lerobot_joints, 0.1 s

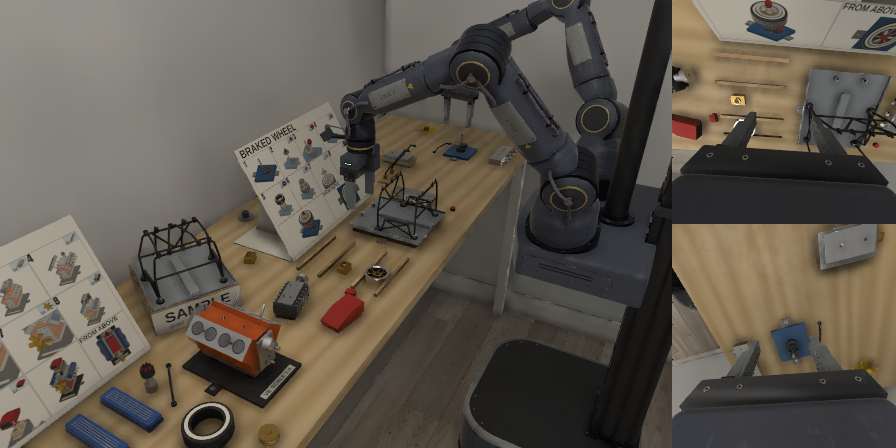R joints 14 30 6 87 -26 62 -77, 502 -327 145, 0 0 -100, 98 -18 0, 70. L joints 15 30 12 89 -30 63 10, 502 299 146, 0 0 -100, 1 -100 0, 78. Torso joints 502. Base. Camera -93 1317 751, 47 -72 -50, -84 -53 -3
{"right_j1.pos": 14.5, "right_j2.pos": 29.9, "right_j3.pos": 6.1, "right_j4.pos": 87.2, "right_j5.pos": -25.9, "right_j6.pos": 62.0, "right_j7.pos": -76.7, "right_grip.pos": 64, "left_j1.pos": 15.3, "left_j2.pos": 30.3, "left_j3.pos": 12.3, "left_j4.pos": 88.8, "left_j5.pos": -29.6, "left_j6.pos": 62.8, "left_j7.pos": 9.9, "left_grip.pos": 71, "t1.pos": 502.4, "forward.pos": 0.0, "left.pos": 0.0, "turn_left.pos": 0.0}

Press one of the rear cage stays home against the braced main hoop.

{"right_j1.pos": 14.4, "right_j2.pos": 29.7, "right_j3.pos": 6.1, "right_j4.pos": 87.4, "right_j5.pos": -25.9, "right_j6.pos": 61.9, "right_j7.pos": -76.6, "right_grip.pos": 64, "left_j1.pos": 15.4, "left_j2.pos": 30.1, "left_j3.pos": 12.3, "left_j4.pos": 89.0, "left_j5.pos": -29.6, "left_j6.pos": 62.7, "left_j7.pos": 9.8, "left_grip.pos": 71, "t1.pos": 502.4, "forward.pos": 35.6, "left.pos": -41.1, "turn_left.pos": -0.2}
